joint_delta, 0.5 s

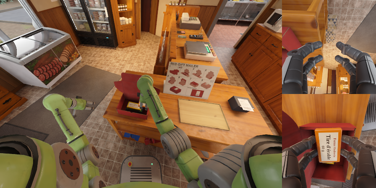R joints -25 -15 83 45 48 -138 -93, 494 -30 993, 12 -3 -99, -97 21 -12, 51, tips 18 -34 146, 18 33 146, -18 33 146, -18 -34 146. L joints 38 -27 73 72 68 -124 -89, 477 381 1000, 47 -15 -87, 23 97 -5, 30, tips 18 23 147, 18 -23 147, -18 -23 147, -18 23 147. Torso joints 761. Base. Head 0 52. Camera 108 1 1602, 62 0 -79, 0 -100 0

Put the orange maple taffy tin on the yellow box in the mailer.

R411664409401449555556485t500508498i500488498m500488498r500513498 L500498501502501499501499t500500500i500499500m500500500r500501500 B500500500
